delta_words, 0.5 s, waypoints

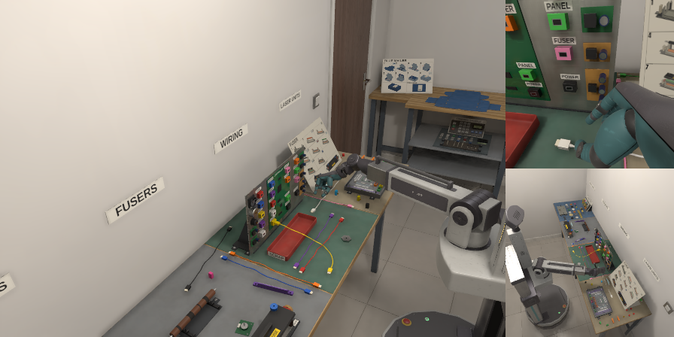R 265 1034 1628, -42 77 -48, -76 0 65, 12, tips 15 26 122, 15 69 123, 6 36 87, -9 31 79, -18 32 70. Base. Camera 1964, -3 47 88, 100 6 0

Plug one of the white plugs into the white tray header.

R left 29 down 53 near 33 ccw 7 open 1t500500500i500500500m500500501r500500500l500501501 B500500500
